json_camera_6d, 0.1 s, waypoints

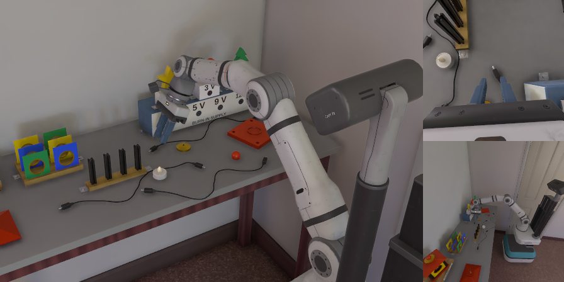R -153 -14 1698, -39 87 29, -52 -47 72, 27. Camera 1696, 2 -84 -54
{"arm": {"position": [-0.153, -0.014, 1.698], "rotation": [-0.763, -0.126, -0.634, -0.518, -0.469, 0.715], "gripper": 0.027}}

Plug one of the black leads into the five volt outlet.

{"arm": {"position": [-0.168, 0.013, 1.711], "rotation": [-0.754, -0.122, -0.645, -0.528, -0.472, 0.706], "gripper": 0.027}}
